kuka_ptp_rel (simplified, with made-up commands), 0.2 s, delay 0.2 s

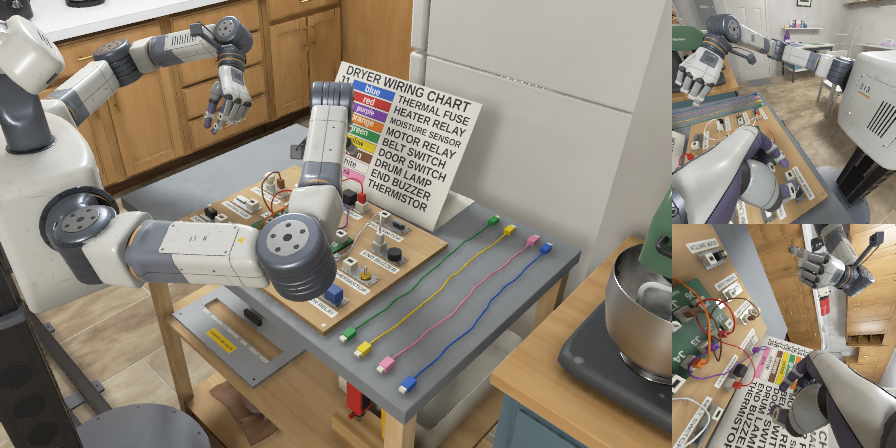R joints 101 55 -80 102 102 -57 -54, 600 -166 222, 61 0 -79, 0 100 0, 10, tips 15 29 124, 15 64 125, 6 44 75, -10 40 66, -21 39 60. L joints 100 40 -83 90 146 -90 -21, 422 103 222, -59 0 -81, 0 100 0, 10, tips 15 -29 125, 15 -64 125, 6 -43 74, -10 -40 66, -22 -39 59. Torso joints 601. Base. Camera -43 -1050 789, 47 68 -57, 82 -58 -2

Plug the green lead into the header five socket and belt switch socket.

R: PTP_REL {A1 0.07, A2 -0.01, A3 0.00, A4 0.12, A5 -0.08, A6 -0.02, A7 0.16}
R: GRIP(10.8)
L: PTP_REL {A1 0.01, A2 0.13, A3 0.03, A4 0.14, A5 0.02, A6 0.02, A7 0.01}
L: GRIP(9.6)
SET_base({forward 6.9, left -44.7, turn_left 2.11})
